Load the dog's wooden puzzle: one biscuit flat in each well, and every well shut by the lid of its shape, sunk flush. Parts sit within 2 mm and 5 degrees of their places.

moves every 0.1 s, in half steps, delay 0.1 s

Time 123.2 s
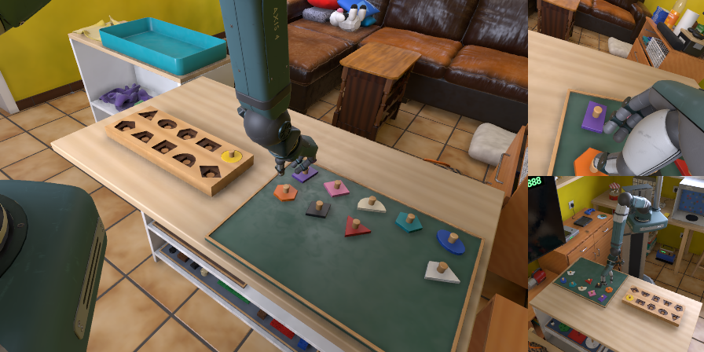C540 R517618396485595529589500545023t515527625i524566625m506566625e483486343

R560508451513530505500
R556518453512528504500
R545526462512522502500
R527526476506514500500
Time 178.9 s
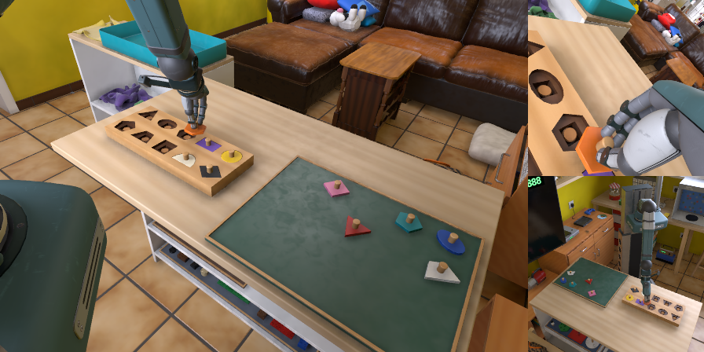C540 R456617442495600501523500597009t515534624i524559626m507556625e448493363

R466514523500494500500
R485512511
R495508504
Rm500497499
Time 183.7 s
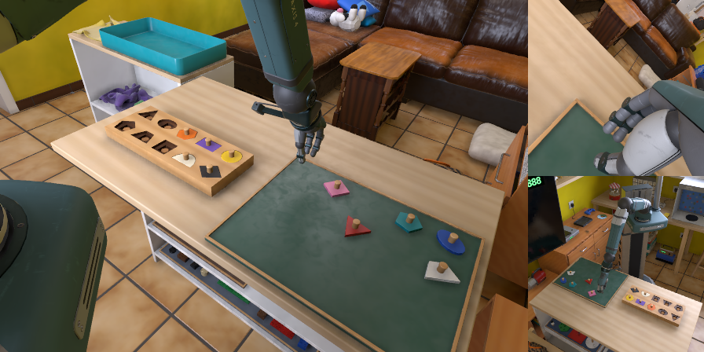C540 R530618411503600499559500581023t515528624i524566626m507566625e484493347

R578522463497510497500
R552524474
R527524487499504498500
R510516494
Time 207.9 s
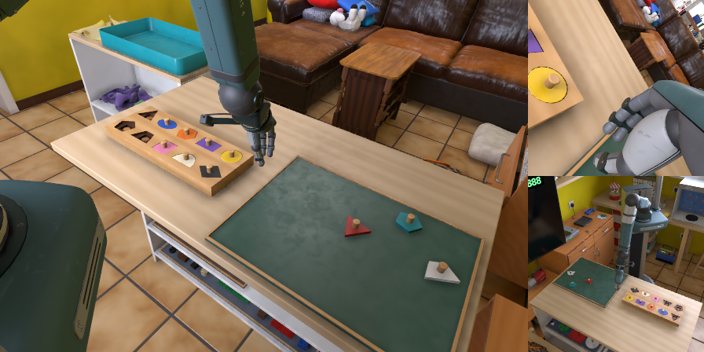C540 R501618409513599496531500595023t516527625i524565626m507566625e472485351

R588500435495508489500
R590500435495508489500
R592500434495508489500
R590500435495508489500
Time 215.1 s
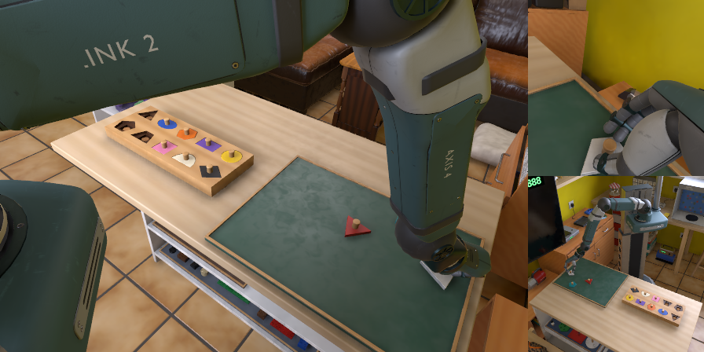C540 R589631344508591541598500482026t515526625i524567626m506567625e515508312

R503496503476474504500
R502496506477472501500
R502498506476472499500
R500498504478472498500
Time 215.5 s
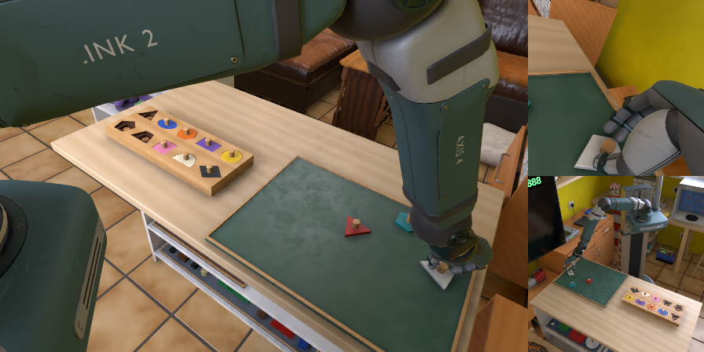C540 R589630345500597524600499502026t515526625i524567626m506567625e514507312

R500498504478470498500
R500498506479470496500
R500500504479470496500
R500500504480470493500
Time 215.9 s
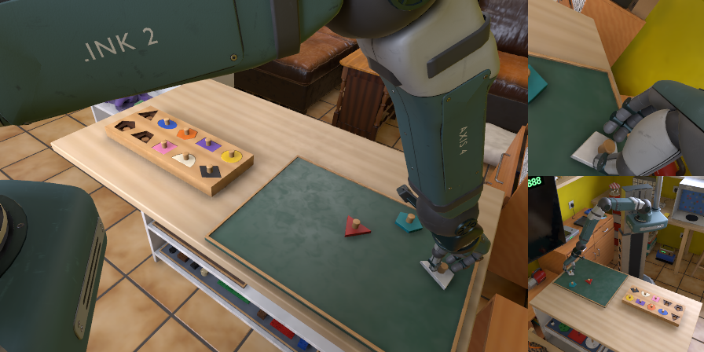C540 R589630345498600509598500522026t515526625i524567626m506567625e514507313

R497500503480470493500
R497500503480470493500
R498500505481470491500
R497500503483472490500
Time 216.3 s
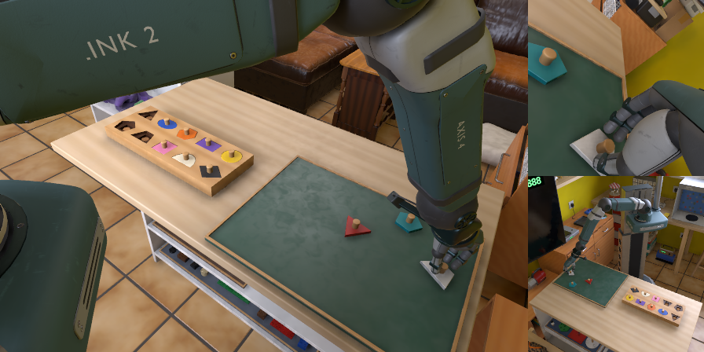C540 R589630345504600492589500546026t515526625i524567626m506567625e514507314

R497500503482472488500
R497500503482470488500
R495502504484472487500
R496502502486476486500
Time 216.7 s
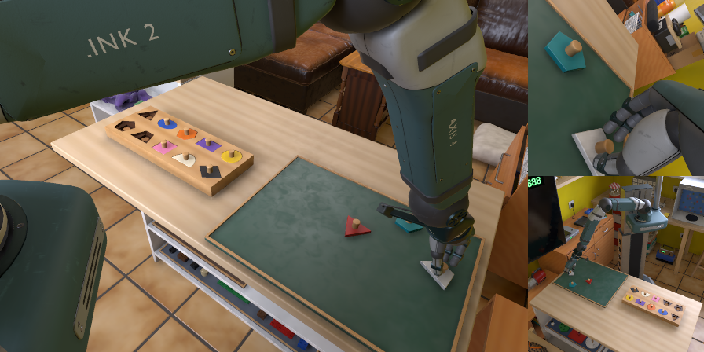C540 R589630345516597480577500564026t515526625i524567626m506567625e513507316

R497500499489484489500
R498500501493490494500
hold
hold
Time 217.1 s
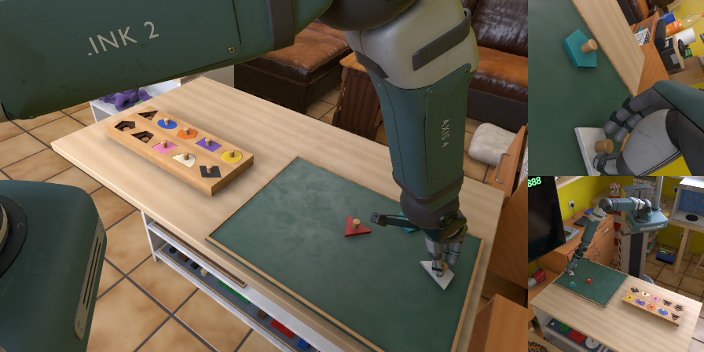C540 R588631345525594476569500572026t515526625i524567626m506567625e513506316

hold
R499500498499498498500t500506500i500493500m500495500
hold
R499500498499498498500t500506500i500492499m500495500
Rt500506500i500492499m500495500
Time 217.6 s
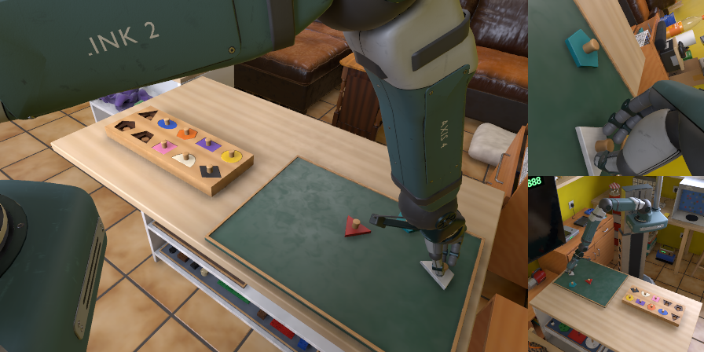C540 R588631345526594476568500573018t515530625i524563626m506564626e513507316

Rt500505500i500493500m500495500
Rt500500499i500499500m500495500
Rt500503499i500497499m500499499
Rt500505499
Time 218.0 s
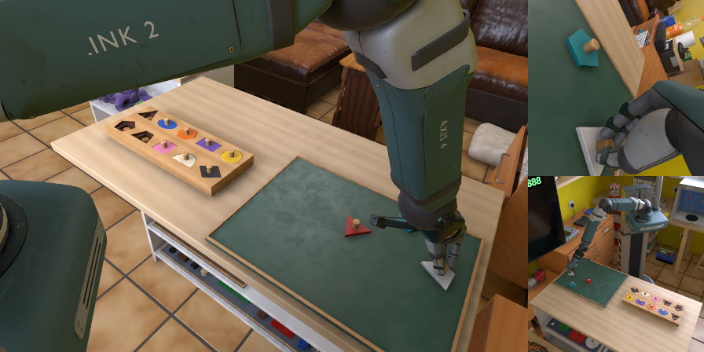C540 R588631345527593476568500573010t515533625i524557626m506559626e513506316

R500500500501502502500
R502500499507510506500
R504500498512520512500m500498500
R503498497515524515500
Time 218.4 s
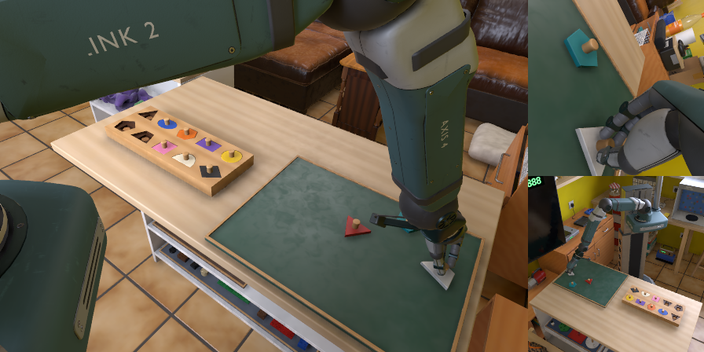C540 R588631345524594477570500571009t514534625i525557626m506560625e513507316

R503498497517528515500
R503498497518528512500
R503500497518528512500
R504500498519530509500
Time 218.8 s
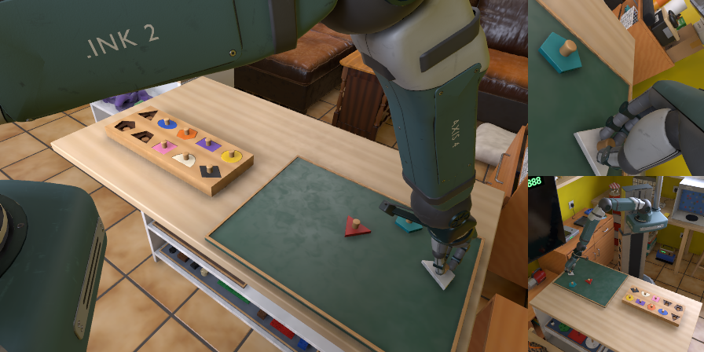C540 R589631345510598485583500556009t514534625i525557626m506559626e513507315

R503500497519530509500
R500500496519530509500
R500500496520530507500
R501500497519528505500
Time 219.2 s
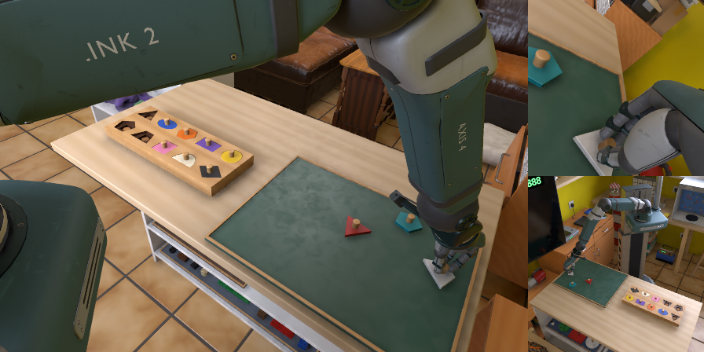C540 R589631345500600499593500536009t514534625i525557626m506559626e514507314

R500500496519528505500
R500500496521530504500
R500500496520530502500
R498500496520526502500
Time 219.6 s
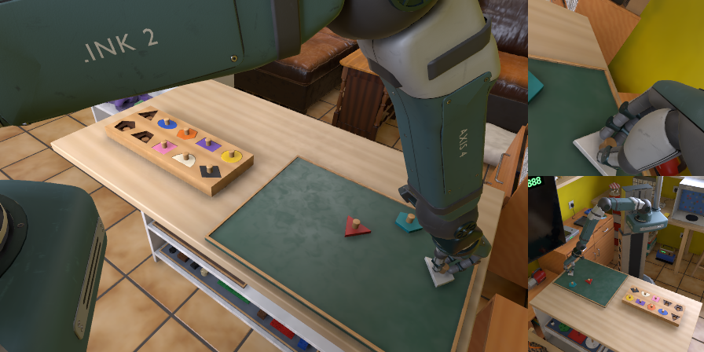C540 R589631344498599514599500514009t514534625i525557626m506559626e514507313

R498500496518522501500
R498502496513516501500
R499502498508510499500
R500500500504506500500
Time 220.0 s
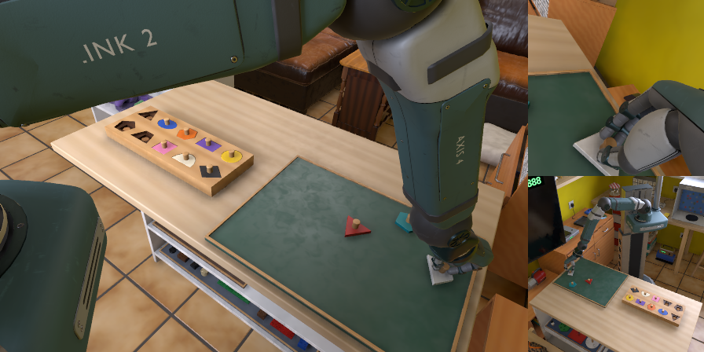C540 R589631344501596527600500498009t514534625i525557626m506559626e514507312

R500500500502502499500
hold
hold
R499500498508510499500t502505499i499497499m500497499
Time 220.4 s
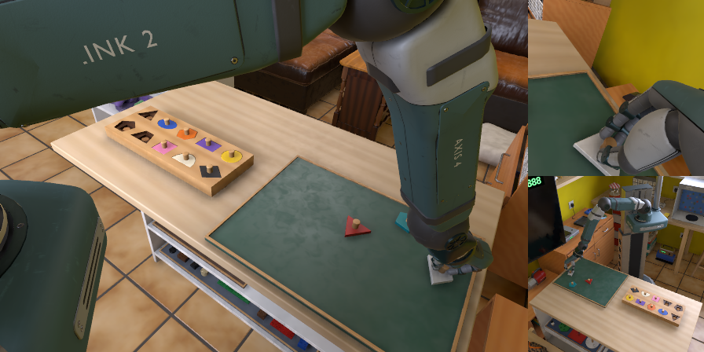C540 R589631344502596529600500495009t515534625i525557626m506559626e514507312

R498502496519520499500t502506498m500497498
R498502496521524498500
R498502496521520498500i499496499
R498502496516516496500
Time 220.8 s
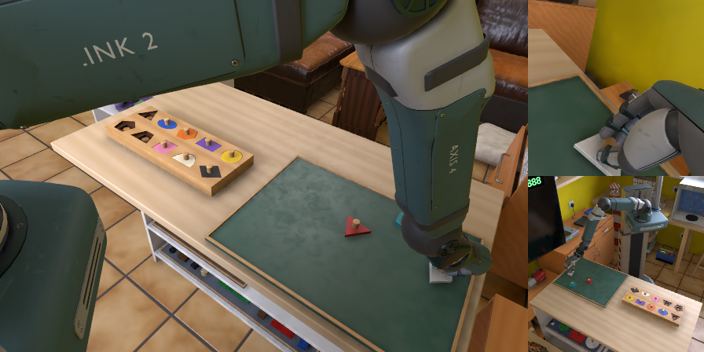C540 R589631344506593537599500486008t515535625i525557626m506559625e515507312

R497502497510510498500
R497506499
R500508500
R500506500500500500500
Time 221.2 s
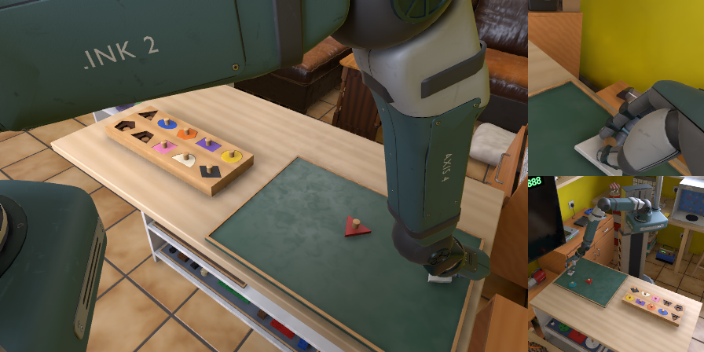C540 R589631344511588546597500476008t516535625i525557626m506559625e515508311

R500500500
R498486501m500499500
R498468501i498496498
R490444506500498500500
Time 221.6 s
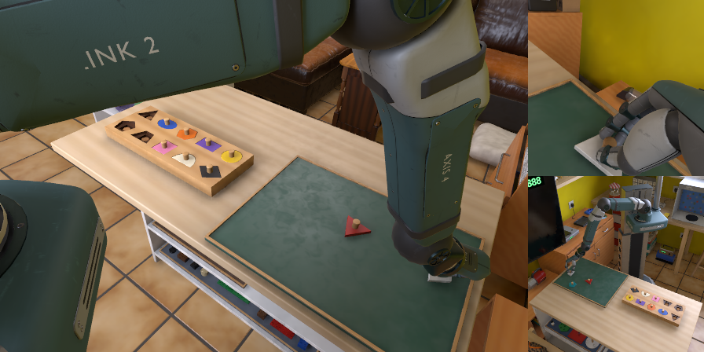C540 R589630344511588546597500476008t516534625i525557626m506559625e515507311

R474432515500496500500
R448446532500492500500
R422472547500486500500
R409490557498484501500
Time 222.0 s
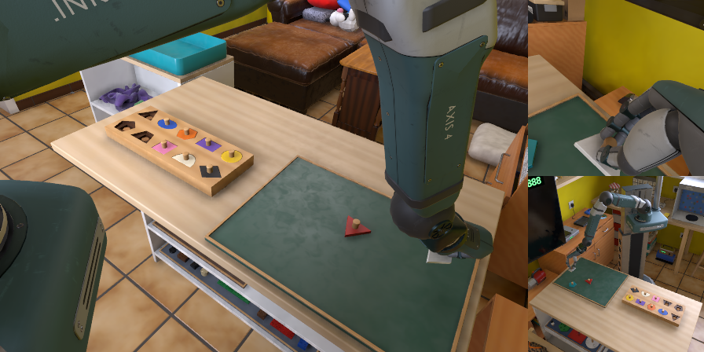C540 R583618347510588546598500479008t516534625i524557626m506559625e510495312

R403498559498482501500
R403500559500480500500
R404500561500480500500
R404500561501480502500
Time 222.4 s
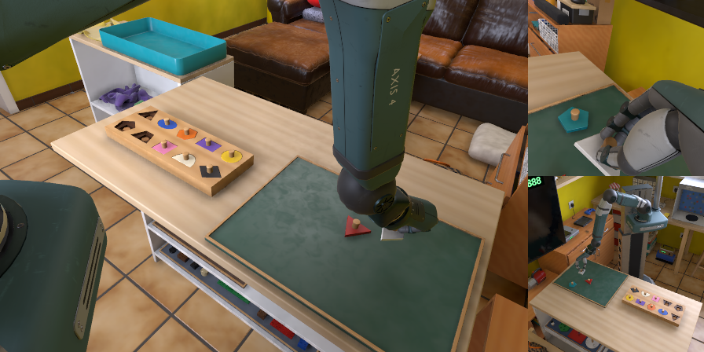C540 R563617358505589546600499492008t516534625i524557626m506559625e504489320

R402502562499480503500
R402500562498478501500
R404500561500478500500
R402500560500478500500
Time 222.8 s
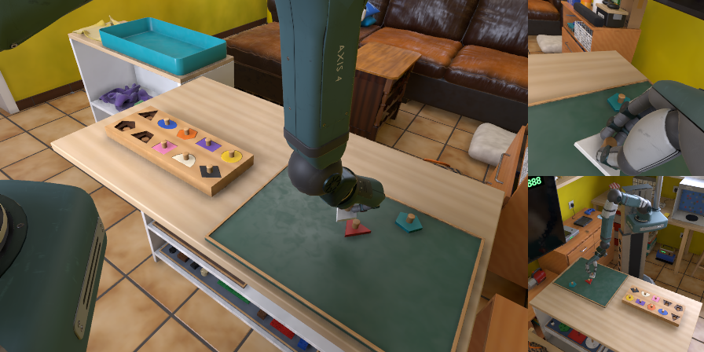C540 R545617369498589546600500505008t516534625i524557626m506559625e497486329

R402500560500476500500
R402500562498476501500
R402500562498476501500
R402500560500474500500
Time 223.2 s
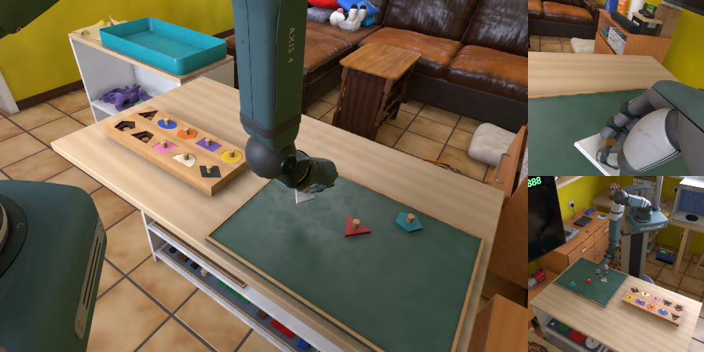C540 R524617381491589544598499522008t516534625i524557626m506559625e488485338

R402500560500474500500
R402500562500474500500
R402498560501474502500
R400498561501474502500
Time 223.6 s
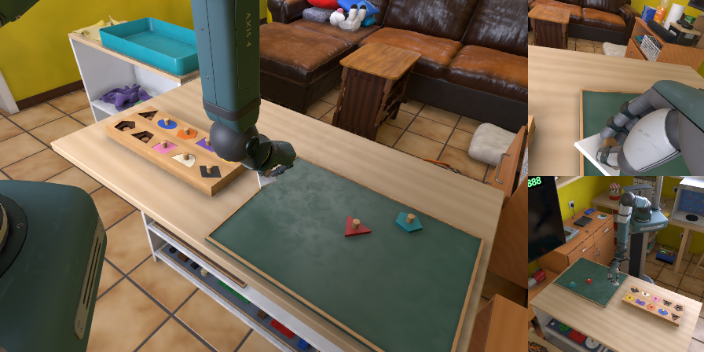C540 R501617395482590540590499543008t516534625i524557626m506559625e478485347

R402500560500474500500
R402500560500474500500
R402500560500476500500
R401500558500476500500t500506498
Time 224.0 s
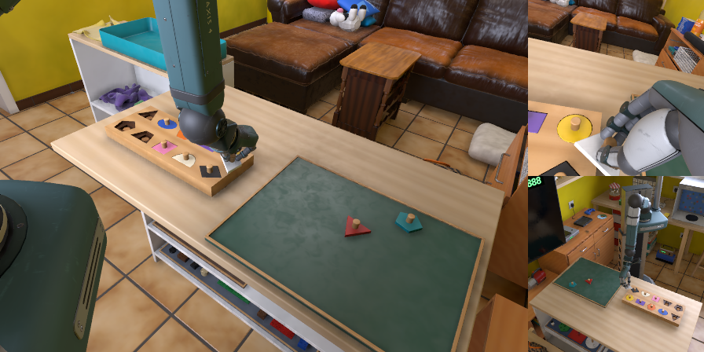C540 R480617408474590536581499559008t516534625i524557626m506559625e466485354

R401498558500476500500
R401498558498476501500
R401500558498478501500
R401500558500478500500
